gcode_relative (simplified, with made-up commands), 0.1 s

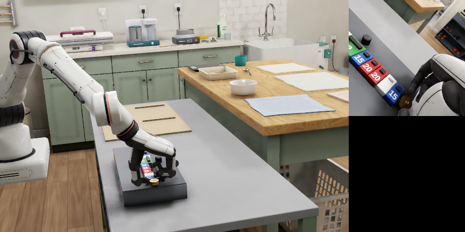R 523 -497 58, -1 1 -100, 97 24 -1, 17, tips 24 39 155, 24 94 157, 9 62 105, -14 57 94, -31 56 85. Base. Camera 334 -1684 605, 20 94 -27, 97 -23 -5

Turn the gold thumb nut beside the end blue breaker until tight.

G91 G1 X-0.2 Y0.4 Z-0.1 A-0.3 B0.1 C0.5 S9.6
M100 (thumb) 0.0 1.8 0.0
M100 (index) 0.6 -2.0 -0.1
